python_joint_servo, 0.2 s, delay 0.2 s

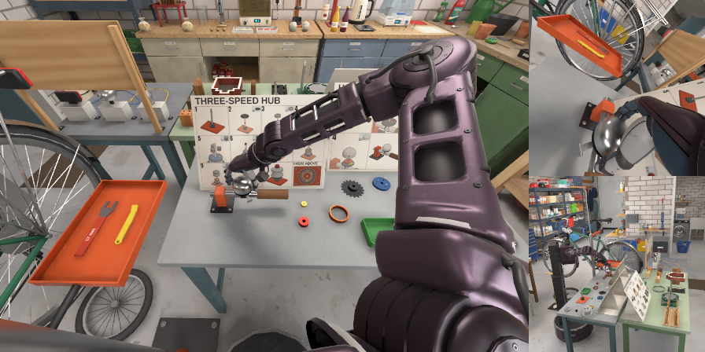R joints 119 47 -145 111 81 -18 25, 496 -156 101, -1 0 -100, 75 66 -1, 66, tips 13 0 104, 20 79 105, 5 79 106, -8 34 55, -18 32 49. Torso joints 682. Base. Head -27 47. Camera 122 -37 553, 61 -31 -73, -45 -89 0
arm.servo_j([2.082, 0.816, -2.531, 1.930, 1.421, -0.316, 0.441])
arm.gripper.move(0.066)
arm.move_thumb(0.013, 0.000, 0.104)
arm.move_index(0.020, 0.079, 0.105)
arm.move_middle(0.005, 0.079, 0.106)
arm.move_ring(-0.008, 0.034, 0.055)
arm.move_little(-0.018, 0.032, 0.049)
torso.move(0.682)
base.move(0.000, 0.000, 0.000)
head.move(-0.470, 0.821)

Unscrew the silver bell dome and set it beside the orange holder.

arm.servo_j([1.839, 0.859, -2.151, 2.095, 0.833, -1.014, 1.516])
arm.gripper.move(0.067)
arm.move_little(-0.018, 0.033, 0.050)
